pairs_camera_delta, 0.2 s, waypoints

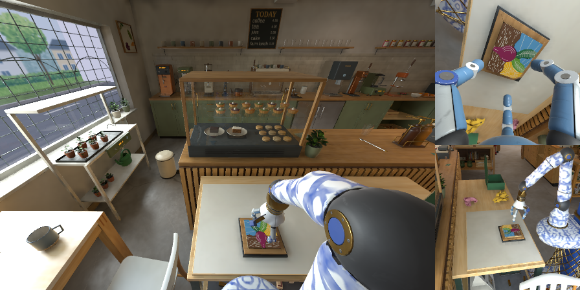R 211 342 616, 4 78 63, 7 -63 77, 89, tips 0 -53 147, 45 26 147, -45 26 147. Base. Camera 1582, 0 -85 -52

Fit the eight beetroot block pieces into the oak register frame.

position x=-5 y=+1 z=-2 rotation rx=-0.2 ry=-0.2 rz=+0.3 grip=-1 thumb thumb_x=+0 thumb_y=+0 thumb_z=+0 index index_x=+0 index_y=+0 index_z=+0 middle middle_x=+0 middle_y=+0 middle_z=+0 | base forward=+0 left=+0 turn_left=+0.0
